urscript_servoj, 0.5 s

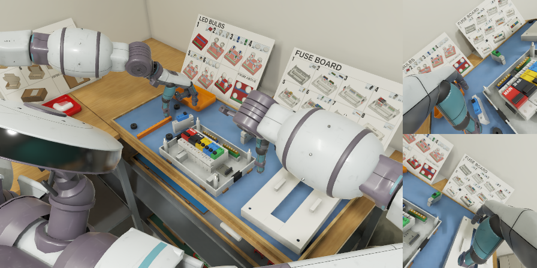R joints 150 64 -101 135 68 -90 90, 623 -238 161, 0 0 -100, 94 -34 0, 60, tips 22 3 153, 21 113 155, 9 55 93. L joints 158 48 -125 109 87 -41 32, 778 155 116, 0 1 -100, -86 51 0, 64, tips 21 0 153, 21 -115 155, 9 -55 93. Torso joints 277. Camera -44 -398 824, 66 38 -65, 46 -89 -6
servoj([2.6113, 1.1102, -1.7575, 2.3550, 1.1808, -1.5702, 1.5713]) # right
rq_move(126) # right
set_thumb([0.022, 0.003, 0.153]) # right
set_index([0.021, 0.113, 0.155]) # right
set_middle([0.009, 0.055, 0.093]) # right
servoj([2.7605, 0.8420, -2.1756, 1.9064, 1.5157, -0.7218, 0.5647]) # left
rq_move(117) # left
set_thumb([0.021, 0.000, 0.153]) # left
set_index([0.021, -0.115, 0.155]) # left
set_middle([0.009, -0.055, 0.093]) # left
set_torso([0.277])

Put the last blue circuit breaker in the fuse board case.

servoj([2.6128, 1.1073, -1.7569, 2.3539, 1.1820, -1.5737, 1.5722]) # right
rq_move(125) # right
set_middle([0.009, 0.054, 0.092]) # right
servoj([2.7100, 0.8576, -2.1288, 1.9082, 1.4776, -0.7426, 0.5732]) # left
rq_move(118) # left
set_middle([0.009, -0.054, 0.092]) # left
set_torso([0.276])
